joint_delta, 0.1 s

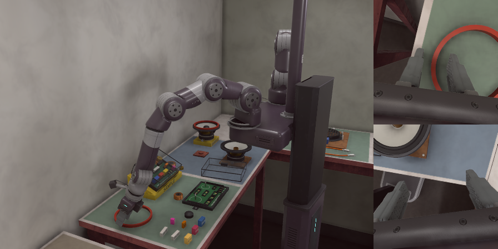R joints 67 11 63 112 100 22 -18, 208 -332 166, 32 17 -93, 49 -87 1, 94. L joints 60 70 26 65 92 18 46, 364 583 34, 42 12 -90, 27 -96 -1, 40. Torso joints 917. Base. Camera -565 1387 828, 57 -75 -32, -80 -60 -2

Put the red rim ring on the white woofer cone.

L501519501480506500494484 B500500500
